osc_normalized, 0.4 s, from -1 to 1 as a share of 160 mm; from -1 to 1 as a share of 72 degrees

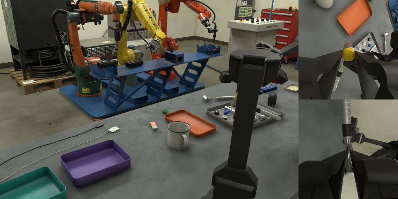R 237 66 168, -41 85 -34, -37 18 91, 7. L 251 97 209, 38 -20 -90, 52 -76 39, 24. Camera -165 997 582, 64 -66 -39, -72 -70 1

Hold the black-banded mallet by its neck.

[0.005, -0.002, 0.000, 0.000, 0.000, 0.000, 1.00, 0.004, 0.005, -0.004, 0.243, -0.149, -0.594, 0.60]
